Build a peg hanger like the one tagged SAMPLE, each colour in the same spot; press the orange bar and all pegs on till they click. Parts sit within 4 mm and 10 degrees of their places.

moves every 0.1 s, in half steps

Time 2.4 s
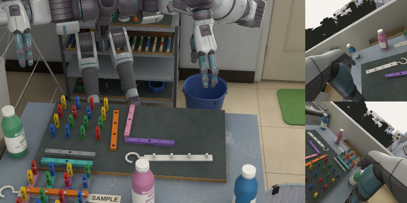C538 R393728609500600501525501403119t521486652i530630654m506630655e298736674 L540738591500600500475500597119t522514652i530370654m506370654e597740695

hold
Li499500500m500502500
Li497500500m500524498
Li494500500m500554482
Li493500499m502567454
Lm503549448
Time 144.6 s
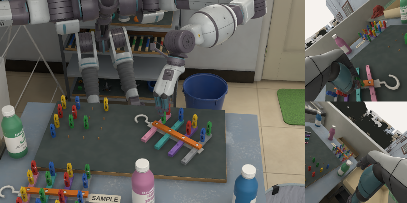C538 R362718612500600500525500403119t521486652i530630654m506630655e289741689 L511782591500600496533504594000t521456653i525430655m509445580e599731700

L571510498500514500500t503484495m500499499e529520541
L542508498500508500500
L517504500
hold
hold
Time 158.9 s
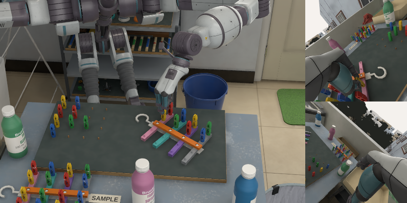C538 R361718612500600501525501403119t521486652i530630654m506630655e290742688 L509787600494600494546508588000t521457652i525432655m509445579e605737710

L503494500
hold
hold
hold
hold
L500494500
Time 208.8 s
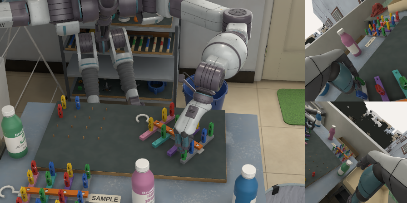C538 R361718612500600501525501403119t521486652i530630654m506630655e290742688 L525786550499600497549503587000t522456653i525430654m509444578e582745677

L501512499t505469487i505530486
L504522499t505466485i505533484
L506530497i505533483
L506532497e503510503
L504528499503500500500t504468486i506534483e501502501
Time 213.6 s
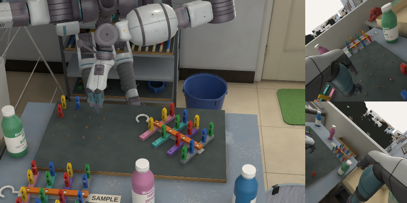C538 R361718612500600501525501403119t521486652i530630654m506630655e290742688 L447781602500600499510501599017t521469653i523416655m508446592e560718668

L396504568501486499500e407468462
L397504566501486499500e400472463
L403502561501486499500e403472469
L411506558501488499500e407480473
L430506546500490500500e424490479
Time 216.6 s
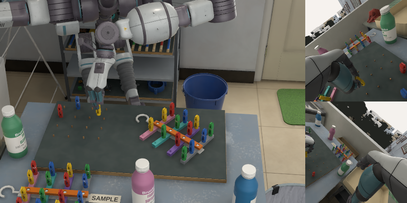C538 R361718612500600500525500403119t521486652i530630654m506630655e290742688 L453780599500600499516501599000t522456653i526430655m509446581e565720670

L606498434499516501500m500499498e566530539
L603500434497516500500e555524536
L603500437497514500500
L603504437499514501500
L606502434499516501500
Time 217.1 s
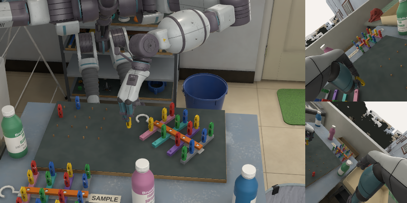C538 R361718612500600500525500403119t521486652i530630654m506630655e289742688 L481780581499600498530502595000t522456653i526430655m509445579e580729679

L606504434497516500500e528532517
Re500496503 L603506434497516500500e521526513
L594508439499516501500e514530506
L589510445499514501500e510534502
L570510457497510500500e507526502
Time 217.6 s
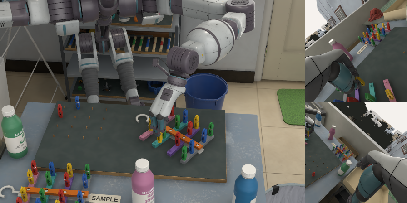C538 R361718612500600500525501403119t521486652i530630654m506630655e289742688 L508781563498600497544503590000t522456653i526430655m509445579e586738682

L549514470499506499500t503483495m500499499e501516499
L523510486e499512496
L504502496e500502500
hold
hold
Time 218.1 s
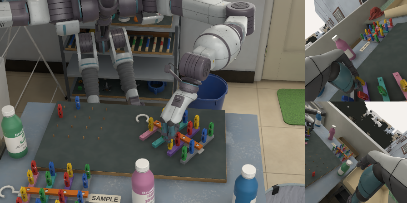C538 R361718612500600501525501403119t521486652i530630654m506630655e289742689 L514783559498600497547503588000t522456653i526430655m509444578e586740682

hold
hold
L501502499501498499500
L501504496503496497500
L500514497
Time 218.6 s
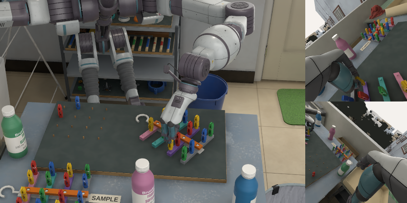C538 R362718612500600501525501403119t521486652i530630654m506630655e289742688 L514784559499600498545502589000t522456653i526430655m509444578e585740681

L500522500
L501516501
hold
L500502500t504483495
hold
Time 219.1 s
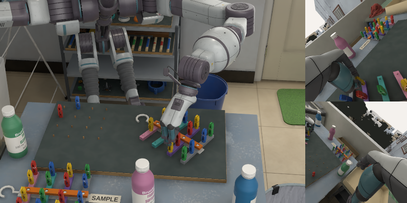C538 R361718612500600501525501403119t521486652i530630654m506630655e289742688 L515786559499600498545502589000t522456653i526430655m509444578e585741681

hold
hold
L500506500t505474490i504527489m500501501
L501512499t506466485i506535483
L504522499t506465484
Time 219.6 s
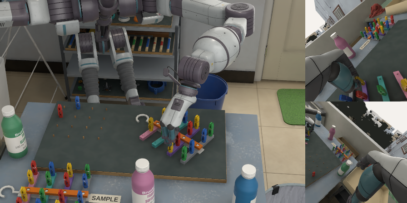C538 R361718612500600500525500403119t521486652i530630654m506630655e289742688 L515787559499600498545502589000t522455653i524430655m509445579e585741681

L506530497t506465484i507536482
L504532499m500499499
L504528499t503466485
L501516499
L499502499
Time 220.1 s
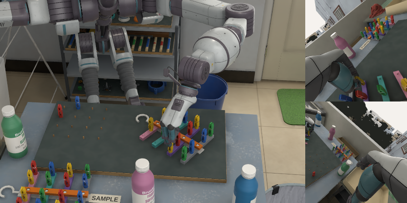C538 R361718612500600500525500403119t521486652i530630654m506630655e289742689 L515787559499600498545503589000t522455653i525430655m509444578e585742681

L497500500501502499500e499490501
L497498503501504499500
L497494503
L500490500
hold
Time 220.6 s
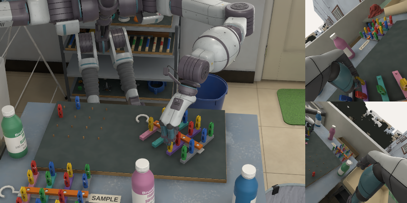C538 R361718612500600501525501403119t521486652i530630654m506630655e289742689 L514786559500600498546502589000t522455653i525430655m509444578e585741681

Lt505465484
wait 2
L499502501t502482494i503519493
L500506500t499500500i500501500
L500506500t500501500i500499500
hold
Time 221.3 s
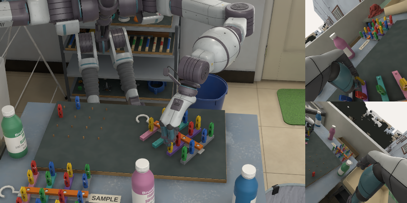C538 R361718612500600501525501403119t521486652i530630654m506630655e289742689 L514787559500600498546502589001t521457653i525428656m509444578e585741681

L500498500t500500499i500500499
L500494500t500500499i500500499
L500484500t500504499i499496499m500500501
L496476504t500508500i498491499m500500502
L471478522500496500500t500511501i498488500m500501505
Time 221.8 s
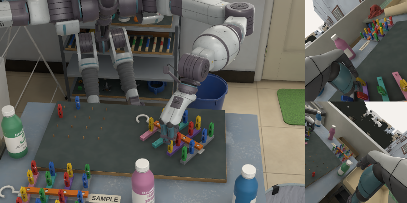C538 R362718612500600501525501403119t521486652i530630654m506630655e289742689 L514784559500600498546501589007t521461652i524424654m509444579e585740681

L443486542500490500500t500508501m500502510e504472507
L417490558500486500500i499496500m500501506e500466508
L404494568500482500500t500501500m500502506e494468503
L398496573501482501500i500501500m500501504e487462498
L398498573503482500500m500501504
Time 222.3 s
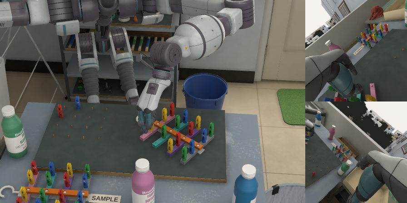C538 R361718612500600501525501403119t521486652i530630654m506630655e289742688 L492781575500600498534502594017t521468653i523415654m509447589e584731682

L400500572503482500500
L398500571501484499500m500499502
L398500571501484499500e457464472
L397500572503482500500e447460468
L398500573503482500500e441464465
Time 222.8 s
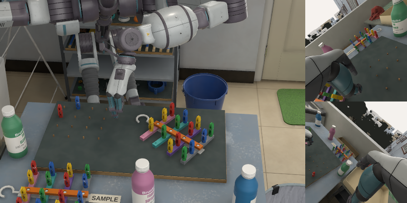C538 R362718612500600501525501403119t521486652i530630654m506630655e289742688 L465781595501600499517501598017t521469653i523416655m509446592e573722676

L400502572501482499500e431466461
L398504571501482499500e421462459
L398504571503484500500e416468459
L404504568503484500500e413470462
L414506561501484499500e414472466
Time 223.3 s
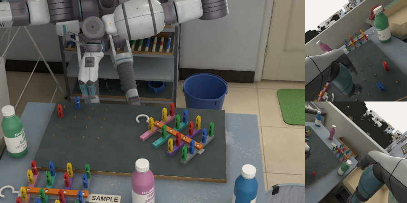C538 R361718612500600501525501403119t521486652i530630654m506630655e289742689 L439782615501600500501500600017t521469653i523416655m509446592e552713665

L434506547500488500500e428480475
L453510535500492500500
L476506518
hold
hold
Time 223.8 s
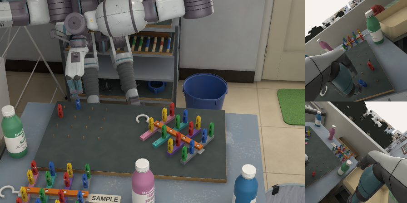C538 R361718612500600501525501403119t521486652i530630654m506630655e289742689 L428783623501600500494500600017t521468653i523416655m509446592e540710661

hold
L500518500t500498500i500501500
L500534500t500495500i500504500
L501532499
L501520499t500496500i500504500
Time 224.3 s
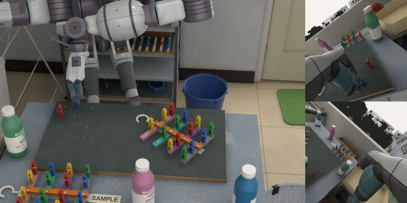C538 R361718612500600501525501403119t521486652i530630654m506630655e289742689 L428789623501600500494500600012t521465653i523418655m509446592e540713660

L500510500t500496500i501504500
Lt500496500i501504500
Lt500496500i501504500
Lt500496500i500504500
Lt500496500i500504500
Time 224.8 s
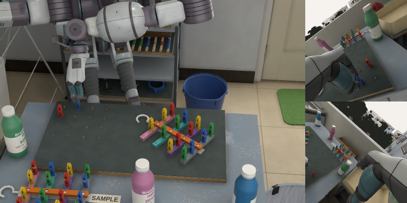C538 R361718612500600501525501403119t521486652i530630654m506630655e289742689 L428790623501600500494500600003t522459653i524424655m509446592e540714659

Lt500496500i500504500
Lt500496500i501504500
Lt500499500i500501500
Lt500493498i501507498m500500499
Lt501487495i502513495m500500496
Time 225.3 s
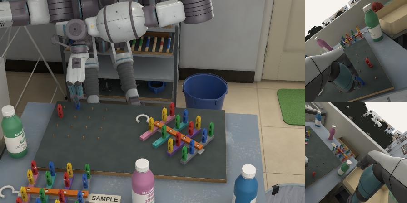C538 R361718612500600501525501403119t521486652i530630654m506630655e289742689 L428790623501600500494500600000t522456653i524427655m509446592e540714659

Lt502483494i503517494
Lm500500496
Li503516494m500500496
Lm500500496
Lm500500496
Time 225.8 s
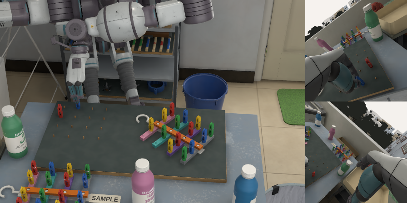C538 R362718612500600501525501403119t521486652i530630654m506630655e289742689 L428790623501600500494500600000t522455653i525428654m509446586e540714659

L500492500
L500478500m500500496e498484507
L519470488500504500500e521484516
L546470470500512500500e555498525
L574478450500518500500m500499498e583512534
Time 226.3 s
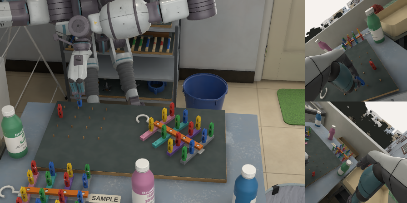C538 R361718612500600500525500403119t521486652i530630654m506630655e289742689 L432784620501600500498500600000t522455653i525429654m509446581e546712662

L591486439499522501500e597528540
L599490432499524501500e601536544
L599492432499524501500e591536545
L599494432499524501500e583536545
L599498432497524503500e577540545
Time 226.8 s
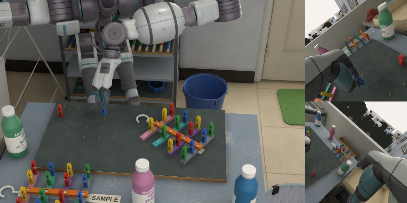C538 R362718612500600500525501403119t521486652i530630654m506630655e289742689 L458782602501600499520501598000t522455653i525429654m509445579e570720674

L599500432497524503500e564538541
L599502432499524501500e555536536
L599500432497524500500
L599502432497524500500
L594504434497524503500
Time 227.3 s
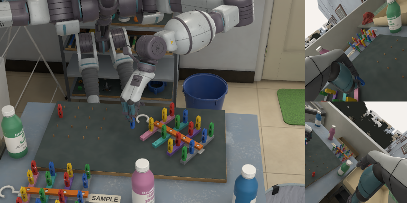C538 R361718612500600500525500403119t521486652i530630654m506630655e289742689 L484782583499600498542502591000t522455653i525429654m509445579e584731682

L589506439497522503500e522534514
L574506450497518500500
L553506463497514500500
L531508478
L513502490499502499500t503484495m500499499
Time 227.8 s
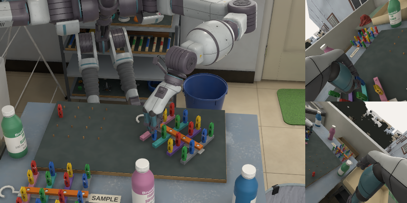C538 R362718612500600501525501403119t521486652i530630654m506630655e289742689 L501783570497600496556505583000t522455653i525429654m509445579e588739684

hold
hold
hold
hold
L501502499497500500500
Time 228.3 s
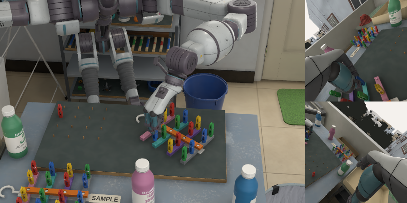C538 R362718612500600501525501403119t521486652i530630654m506630655e289742689 L502783570498600496556505583000t522455653i525429654m509444578e588739684

L501502499493500498500
L503502497492500497500
L503500497492500497500
L501502499
L500506500497500500500
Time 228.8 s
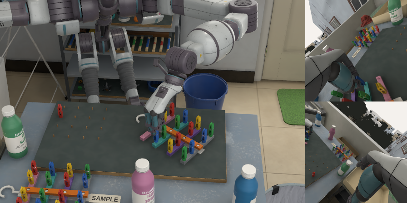C538 R361718612500600501525501403119t521486652i530630654m506630655e289742689 L502784569500599490556509582000t522455653i525428654m509444578e589739685

L500514500
L500520500
L500516500
hold
hold
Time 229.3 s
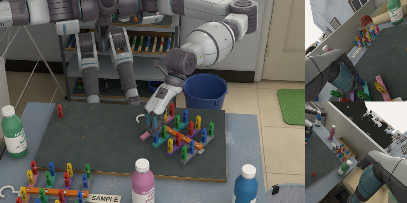C538 R361718612500600500525500403119t521486652i530630654m506630655e289742689 L502785570499599488556510582000t522454653i525428654m509444578e589740685

hold
L500500500
L500488500e499486501
L500488497
L500492500
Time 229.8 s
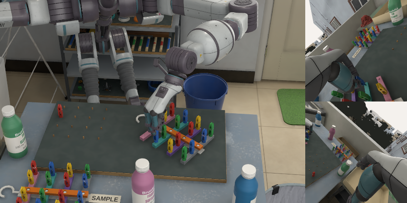C538 R361718611500600501525501403119t521486652i530630654m506630655e289742688 L502783569500599489556509582000t522455653i525428654m509444578e589739685

hold
hold
L501502499507502504500
L501502499514502506500
L501504499
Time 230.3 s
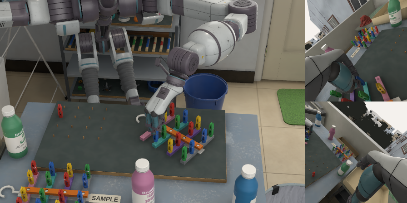C538 R362718612500600501525501403119t521486652i530630654m506630655e289742688 L502784570497600495556506582000t522455653i525428654m509444578e588739684

L500506500t504484495
L500512500
L500518500
L500516500
hold
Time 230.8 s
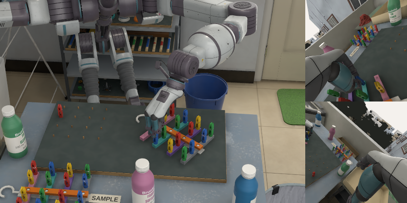C538 R362718612500600501525501403119t521486652i530630654m506630655e289742688 L502787570497600495556506582000t523455653i525428654m509444578e588741684

hold
L501506501t503480493i503520493
L503512500t504469487i505530486m500501501
L504522499t505466485i506534484
L506530497i506534483
L506532497
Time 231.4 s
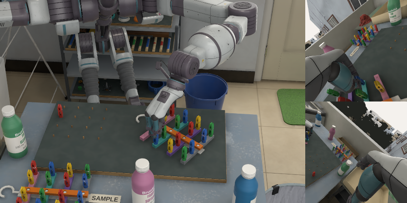C538 R361718612500600500525500403119t521486652i530630654m506630655e289742689 L502787570497600494556507582000t522453652i524428654m509445579e589742684

L503528497t504467484m500499499
L501514499e497496497
L499500499e499488501
L500498497503496500500
L504498496500492500500
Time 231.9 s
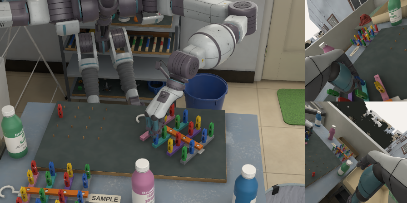C538 R362718611500600501525501403119t521486652i530630654m506630655e289742689 L502787569497600496556506583000t522453652i524428654m509444578e588741684

L507498496500490500500
L506498497500490500500
L503494497
L501490499
hold
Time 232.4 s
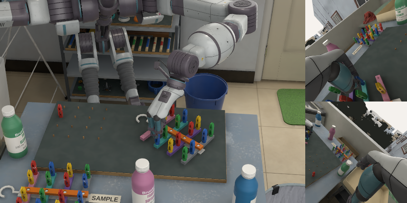C538 R362718612500600501525501403119t521486652i530630654m506630655e289742689 L504786569497600495550506586000t522454652i524428654m509444578e588739684

hold
hold
L499502499t502482494i503518494
L499506499t500499500i500501500
L500506500t500501500i500499500
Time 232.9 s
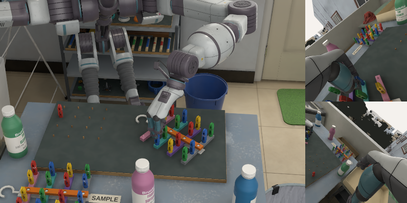C538 R361718612500600501525501403119t521486652i530630654m506630655e289742689 L503787568497600495550506586000t522455653i524427655m509444578e588740684

hold
L501498501t500500499i500500499
L500494500t500501499i500500499
L500482500t500505500i499496500m500500501
L494474503t500511501i499491500m500500502
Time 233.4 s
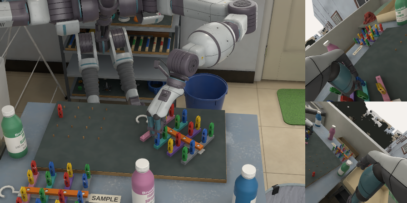C538 R362718612500600501525501403119t521486652i530630654m506630655e289742689 L503784568497600495550506586004t521458652i524423655m509444579e588739684

L469478514500494500500t500512501i499488500m500502508e493476496
L439488526501488499500t500508501i499493500m500502510e483464491
L415492538501484499500i500498500m500500507
L399496545501482499500m500500507
L393496548501482499500m500501504e458460471
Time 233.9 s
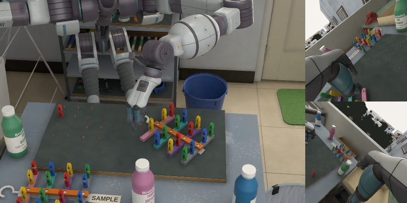C538 R361718612500600501525501403119t521486652i530630654m506630655e289742689 L483781578498600496538505592018t521468653i523415655m509446590e583732681

L393498548503482500500m500500504e451460467
L396498548503480500500e445464464
L395500546501480499500e440466461
L395500546501482499500e431468458
L395500546501482499500e423466458
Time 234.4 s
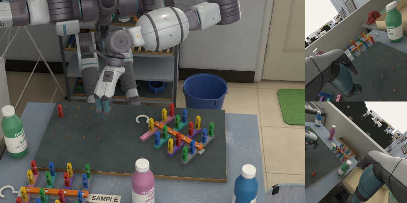C538 R362718612500600501525501403119t521486652i530630654m506630655e289742689 L455781591499600497521503598018t521468653i523415655m509445593e568722671

L395502546504480499500e416470456
L395502546504480499500e409468458
L395502546501482499500e403470460
L395504546501482499500e397474463
L400506544501482499500e396478467
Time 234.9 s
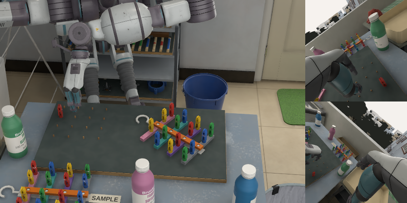C538 R362718612500600501525501403119t521486652i530630654m506630655e289742688 L427782604501600499503501600018t521468653i523415655m509445593e542714660

L410506540501484499500e404484473
L430506531501488499500e423490480
L450508523501492499500e444492488
L474504511
L493502504
